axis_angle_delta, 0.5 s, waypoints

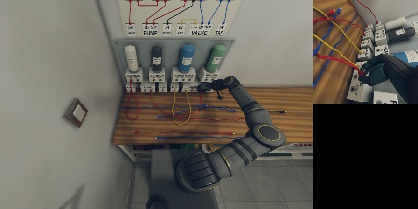R 578 -177 983, 41 -12 -90, 40 91 7, 9, tips 12 29 104, 21 50 105, 6 51 105. Base. Head 0 52. Camera 15 158 1537, 61 0 -79, 0 -100 0

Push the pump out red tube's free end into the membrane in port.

position: 1.8 15.1 3.8; rotation: -0.17 -0.01 0.99 19.7; gripper: 0.0; thumb: 0.3 2.2 -0.9; index: -0.2 -1.0 -0.4; middle: -0.1 -0.9 -0.4
base: 0.0 0.0 0.0
